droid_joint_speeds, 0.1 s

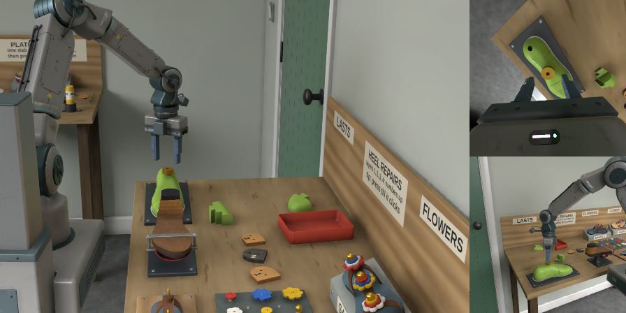R joints 2 30 -38 107 24 51 152, 470 -250 128, 0 0 -100, -40 -92 0, 56. Torso joints 485. Base. Camera -1253 -422 709, 95 -1 -32, 0 -100 2

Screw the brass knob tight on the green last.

[-0.27, -0.44, -0.23, 0.14, -0.30, 0.23, 0.21, 0.49, 0.000, 0.000, 0.000, 0.00]
